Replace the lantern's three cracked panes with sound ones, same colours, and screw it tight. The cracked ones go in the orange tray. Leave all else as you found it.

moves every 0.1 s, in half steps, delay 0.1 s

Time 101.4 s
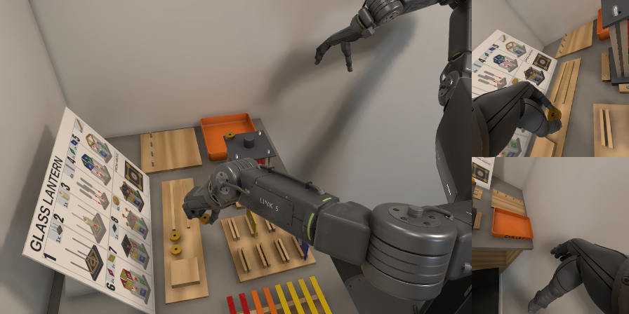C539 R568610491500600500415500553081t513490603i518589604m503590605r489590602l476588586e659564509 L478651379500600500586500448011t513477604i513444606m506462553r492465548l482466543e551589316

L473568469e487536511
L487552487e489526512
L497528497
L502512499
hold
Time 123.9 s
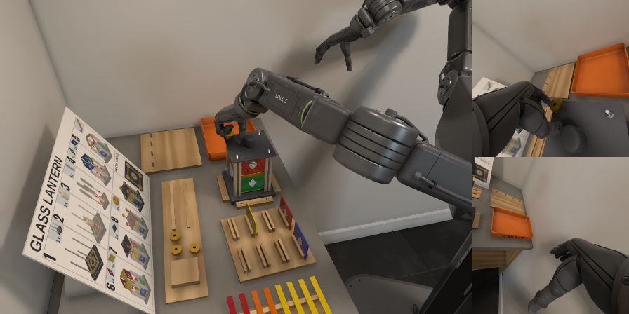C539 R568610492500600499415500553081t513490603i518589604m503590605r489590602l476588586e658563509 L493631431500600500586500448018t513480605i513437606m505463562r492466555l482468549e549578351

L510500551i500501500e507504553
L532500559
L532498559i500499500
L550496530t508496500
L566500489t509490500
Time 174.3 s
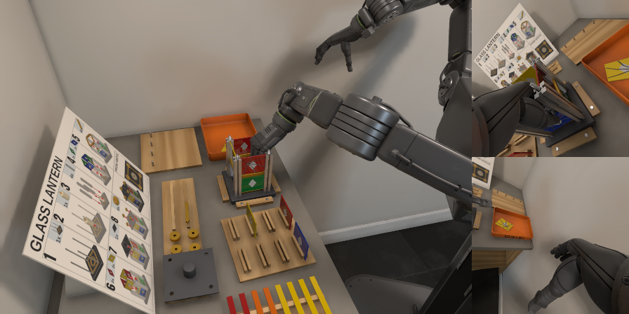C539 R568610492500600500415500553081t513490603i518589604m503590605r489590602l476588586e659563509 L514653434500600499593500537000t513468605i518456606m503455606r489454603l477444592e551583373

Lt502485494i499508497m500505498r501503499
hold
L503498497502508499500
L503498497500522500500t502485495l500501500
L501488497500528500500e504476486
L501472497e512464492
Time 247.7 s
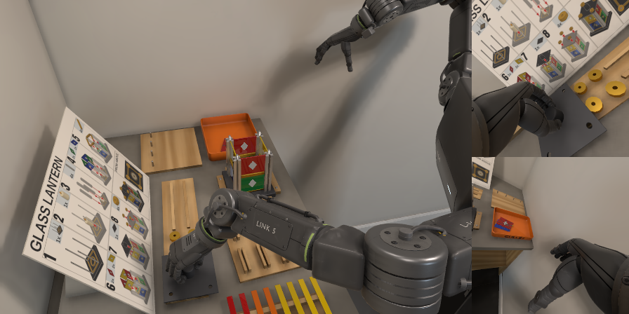C539 R568610491500600500415500553081t513490603i518589604m503590605r489590602l476588586e659563509 L472661356500600500598500521021t513476604i518443605m503443605r489448602l477446592e551596313

Lt500490498i500507499m500505499
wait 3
L502484499
L503464501
L504430505
L508400512500498500500e509456503
L513382527t500488497e508448512
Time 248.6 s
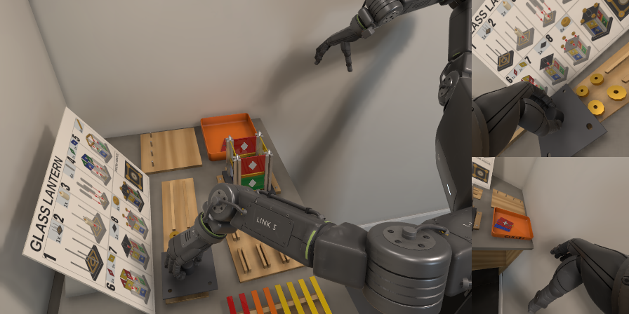C539 R568610491500600500415500553081t513490603i518589604m503590605r489590602l476588586e659563509 L472657356500600500598500521021t513477605i518443606m503443606r489449602l477447592e551594313

L519378544500498500500t501487496i499507498m501505498e506444523
L526388565500498500500t501485495i499508497m501506497e501448535
L531402582i499509497e497452547
L539420599500498500500e495448563
L542436608500498500500m500506498e496444577
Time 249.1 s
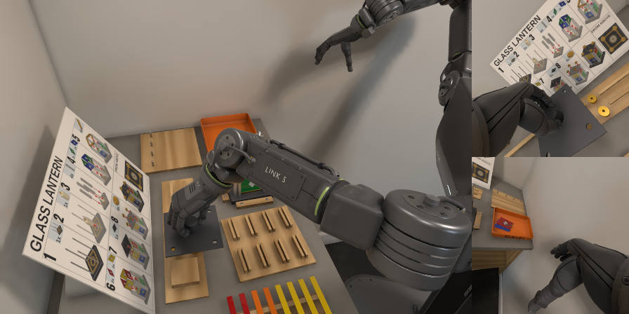C539 R568610491500600500415500553081t513490603i518589604m503590605r489590602l476588586e659563509 L476633367500600500597500522021t512476604i517443605m504443605r489449602l477447592e553583317

L546452615e499442589
L545460620500498500500e502448596
L546466622500498500500e506452601
L546468622500498500500e511456606
L547468619500498500500e511468604
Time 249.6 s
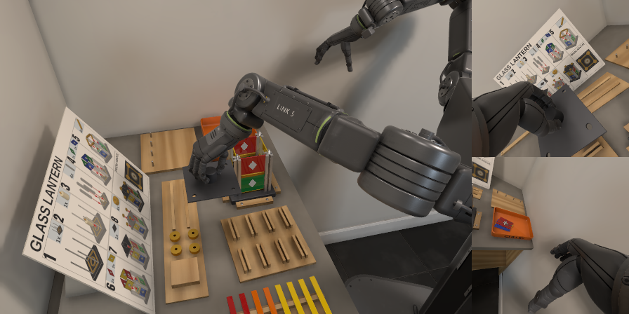C539 R568610492500600500415500553081t513490603i518589604m503590605r489590602l476588586e659564509 L485622392500600500597500524021t512476604i517443605m503443605r489449602l477447592e553571336

L547470619e510482602
L546472615502498499500e512492601
L542482608e521490603
L535502587e517498585
L527522563501498502500e508508565
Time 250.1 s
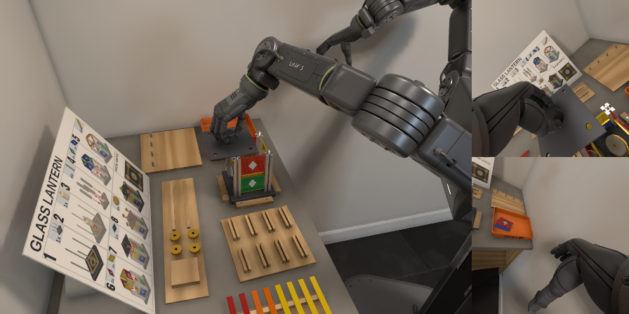C539 R568610492500600500415500553081t513490603i518589604m503590605r489590602l476588586e659563509 L494617418501600500597499526021t512476604i517443605m503443605r489449602l477447592e556566358

L516538537e500516538
L507542516
L503530503
hold
hold
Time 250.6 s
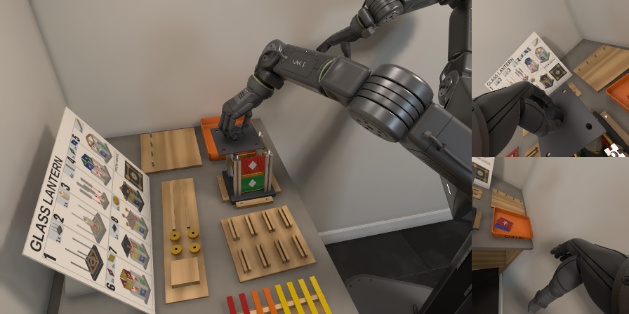C539 R568610492500600500415500553081t513490603i518589604m503590605r489590602l476588586e658563509 L497623427500600500596500526021t512476604i517443605m503443605r489449602l477447592e557568366

hold
hold
hold
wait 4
L503496495
hold
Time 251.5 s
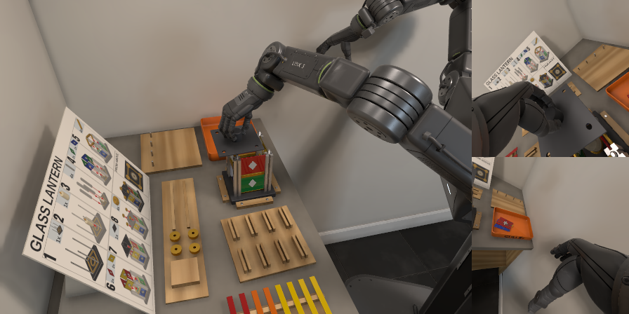C539 R568610492500600500415500553081t513490603i518589604m503590605r489590602l476588586e659563509 L497624427500600500596500526021t512476604i517443605m503443605r489449602l477447592e556568366

hold
hold
hold
L513500502
L525500505
L537502509501500502500
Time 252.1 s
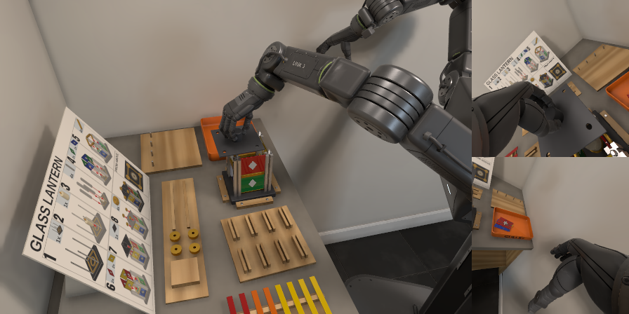C539 R568610492500600500415500553081t513490603i518589604m503590605r489590602l476588586e659563509 L498624427500600500596500526021t512476604i517443605m503443605r489449602l477447592e556568366

L541504510
L537508509
L527512504
Lt500486496
L506504498
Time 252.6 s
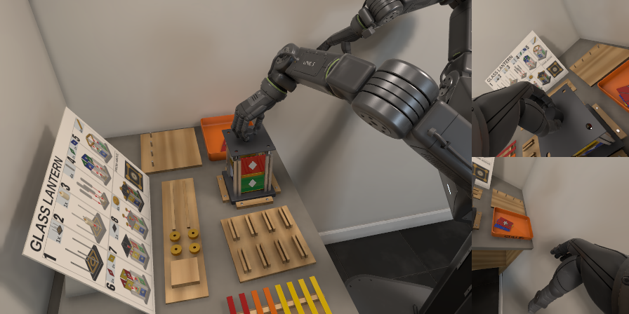C539 R568610492500600500415500553081t513490603i518589604m503590605r489590602l476588586e659563509 L505626429499600500596501526021t512476604i517443605m503443605r489449602l477447592e558566366

hold
hold
hold
L503498497
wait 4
L502498499501498502500
L502498499501496502500
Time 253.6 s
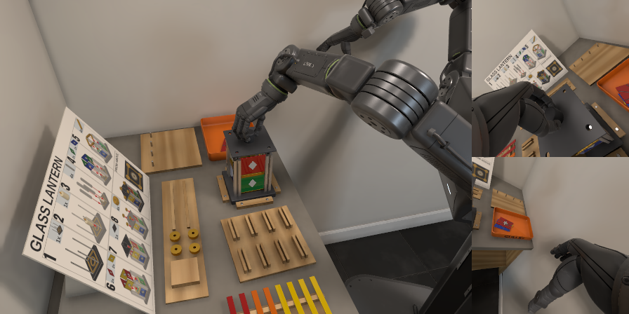C539 R568610492500600500415500553081t513490603i518589604m503590605r489590602l476588586e658563509 L505626429499600500596501526021t512476604i517444605m503443605r489449602l477447592e558566366

L504500499
L504502499
L503504497
L501506497
L501508497
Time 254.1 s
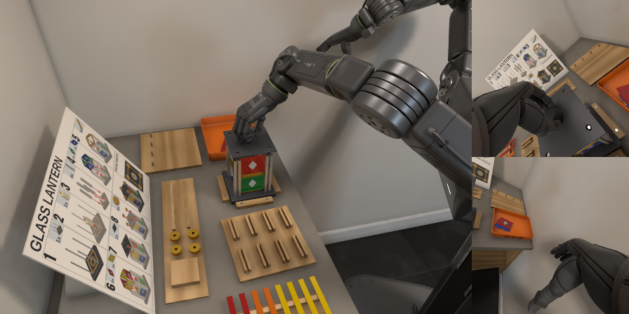C539 R568610492500600500415500553081t513490603i518589604m503590605r489590602l476588586e658563509 L505627429498600500596501528021t512476604i517444605m503443605r489449602l477447592e558566367

L501508497
hold
hold
hold
L503504497
L501510497t501489497i500507498m500505498e502502506
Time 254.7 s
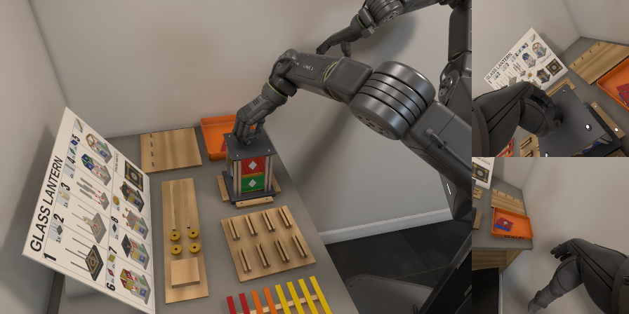C539 R568610492500600500415500553081t513490603i518589604m503590605r489590602l476588586e658563509 L505629429498600500596501528021t512476604i517444605m503443605r489449602l477447592e557567367

L501510497t500496499i500502499m500502499
Lt500501500i500499500m500499500r500499500l500499500
Lt500501500i500499500r500498500l500498500
Lt500502500i500498500m500498500r500497500l500497500
L503498497502500499500t500502500i500498500m500497500r500497500l500497500
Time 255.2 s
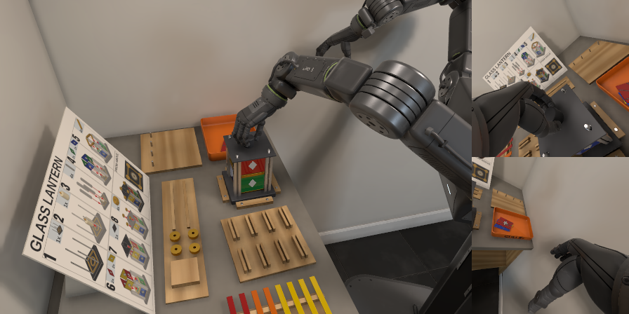C539 R568610492500600500415500553081t513490603i518589604m503590605r489590602l476588586e659564509 L505630430498600500596502528024t512478604i518442605m503441605r489447602l477446592e558567367

Lt500506500i500494500m500494500r500493500l500493500
Lt501507500i500494500r500489500l500489500
Li500496500
hold
hold
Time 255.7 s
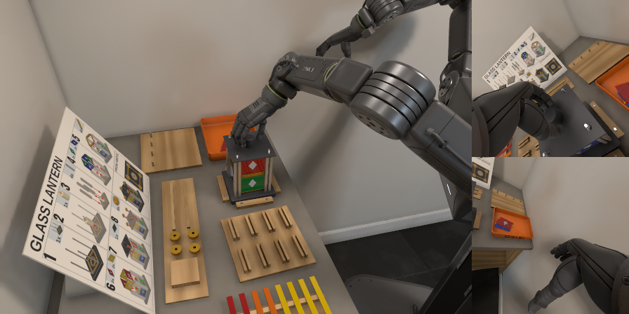C539 R568610492500600500415500553081t513490603i518589604m503590605r489590602l476588586e658563509 L505630429499600501596501528037t512485604i518436605m503435605r489436602l477434592e558567367

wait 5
L501496497
L501484497
L501470497
L501460497
L501458497
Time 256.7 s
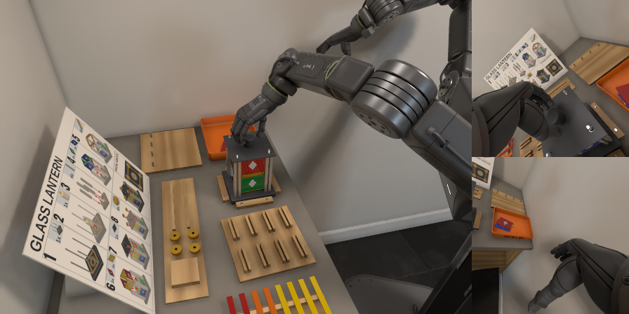C539 R568610492500600500415500553081t513490603i518589604m503590605r489590602l476588586e658563509 L505628429499600501596501528038t512486604i518436605m503435605r489435602l477433592e558567367

L501470497
hold
hold
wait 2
L503498497t500503501i499496501m500504498r500501500
Lt500510501i498488501m501517489r500511496l501505500
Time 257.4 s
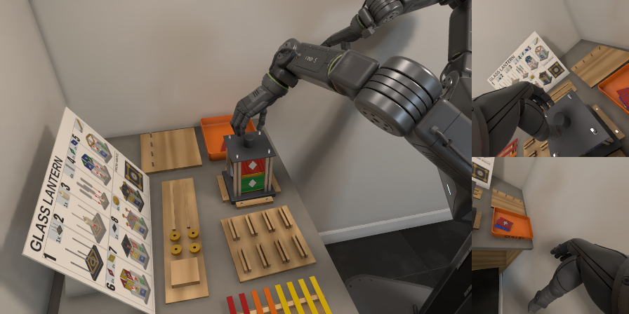C539 R568610492500600500415500553081t513490603i518589604m503590605r489590602l476588586e658563509 L505623430499600501596501528038t512486604i518436605m503435605r489435602l477433592e559565366

Lt500518500i496480500m501524476r501527480l503521493
Lt500521499i496480498m502523465r502530464l506534475
Lt500516498m501512469r502519461l504527463
Lm501504484r501506473l502512468
Lm501502494l500502483
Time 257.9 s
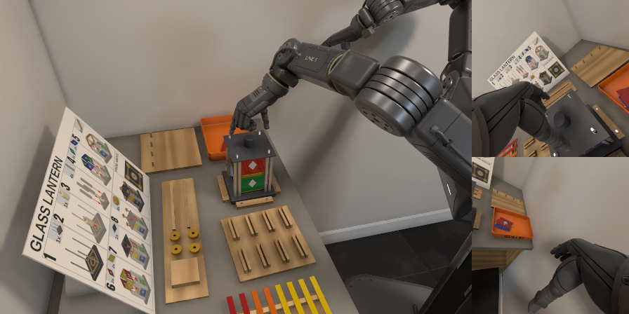C539 R568610492500600500415500553081t513490603i518589604m503590605r489590602l476588586e658563509 L505623429499600501596501528057t512508604i513413605m505463571r491466568l482466570e559565366

Lm500500497l500500496
L501498497t501498501i500503501m500500497r500500498l501500496
L498490494500504500500t501492501i500508501
L494482489500508500500t501489501i500512501
L482486470500514500500t500488500i500512500
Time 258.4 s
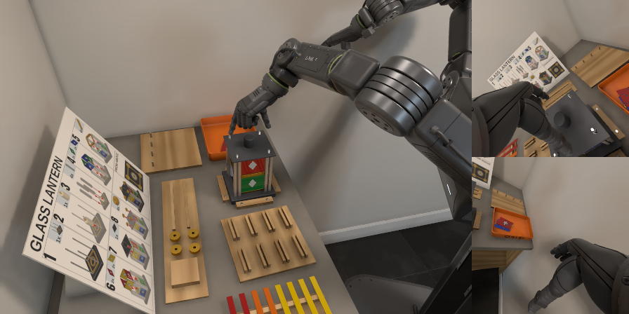C539 R568610492500600500415500553081t513490603i518589604m503590605r489590602l476588586e658563509 L505623429499600501596501528057t513509604i513415605m505463563r491467556l482467551e559565366

L469498449500518500500t500492500i500512500e488498449
L450514424500524500500i500512500e480506427
L436522407500530500500t500496498i500505500e476514413
L428528397500532500500t500491500i500505500e475526403
L425528394500534500500t500498500e475534405
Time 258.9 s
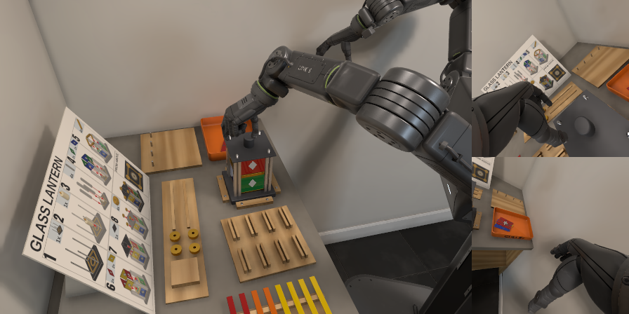C539 R568610492500600499415500553081t513490603i518589604m503590605r489590602l476588586e658563509 L497623418499600501599501513035t513496604i513433605m505463563r491467555l482467550e556565354

L428534395500534500500t500494500i500509499m500500498r500499499l500500499
L428540397500536500500t500497500i500502500m500500499r500499500l500500501e474562408
L432554402500538500500t500495500l500500501e476574413
L437568409500540500500t500499500m500500501r500500501l500500501e480578425
L445588421499540503500t500494499i500506499m500500501r500501500l500500499e481578443
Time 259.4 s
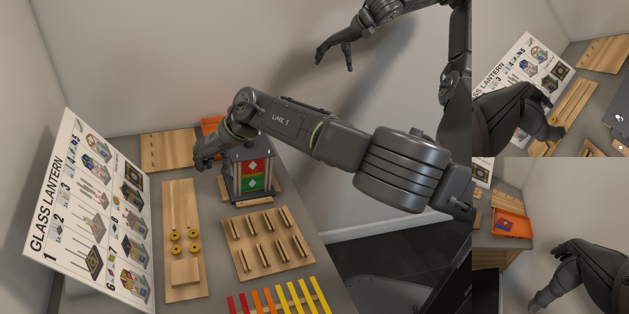C539 R568610492500600499415500553081t513490603i518589604m503590605r489590602l476588586e659564510 L482631397500600501599500487025t513488605i513438605m505463561r492466555l482467550e551575333

L456602437499542503500t500498500i500499500l500500499e484578457
L471612455499540503500e484578471
L482612470500536500500t499500500e486576483
L492592482500528500500e487562494
L497566490500520500500
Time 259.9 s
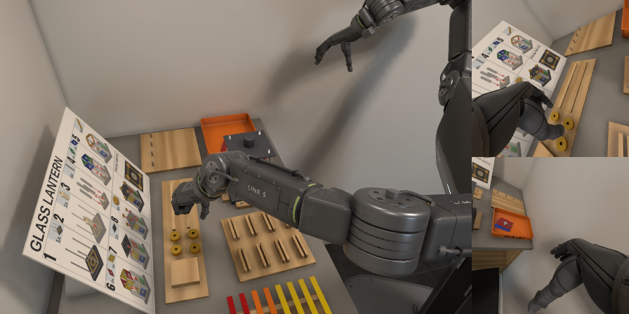C539 R568610491500600500415500553081t513490603i518589604m503590605r489590602l476588586e659564509 L472653384500600500591500458023t513485604i513437605m505463562r492467555l482467550e547592324

L501536496
hold
hold
hold
hold
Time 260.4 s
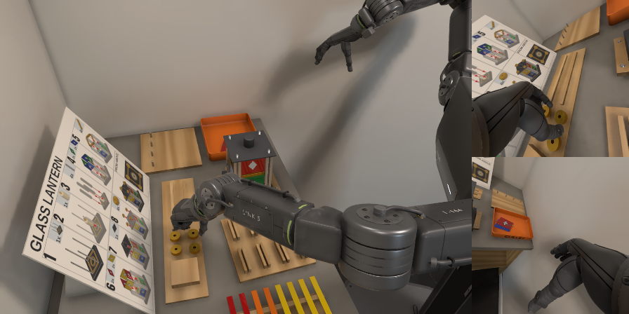C539 R568610491500600500415500553081t513490603i518589604m503590605r489590602l476588586e659563509 L472662383500600500587500450022t512485604i513436605m505463562r492467555l482467550e546598324

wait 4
L503498501
hold
hold
hold
L501510502
L501522504
L501530504
